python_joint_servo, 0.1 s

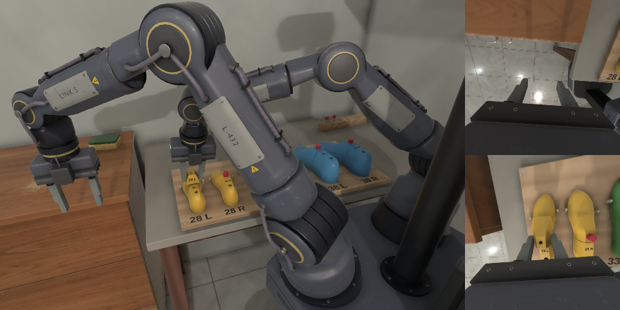R joints -59 69 -2 52 -19 67 76, 416 294 90, 22 6 -97, -19 -98 -10, 35. L joints 17 21 -34 77 -2 71 -58, 376 561 130, 0 0 -100, -18 -98 0, 60. Torso joints 403. Base. Camera -195 458 499, 79 -38 -49, -45 -89 -3
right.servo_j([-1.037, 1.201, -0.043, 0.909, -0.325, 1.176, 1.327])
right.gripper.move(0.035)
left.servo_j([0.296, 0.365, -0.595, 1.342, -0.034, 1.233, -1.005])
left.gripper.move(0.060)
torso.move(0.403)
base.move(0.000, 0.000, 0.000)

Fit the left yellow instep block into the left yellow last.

right.servo_j([-1.034, 1.219, -0.047, 0.928, -0.326, 1.138, 1.336])
right.gripper.move(0.000)
base.move(0.000, 0.000, 0.001)
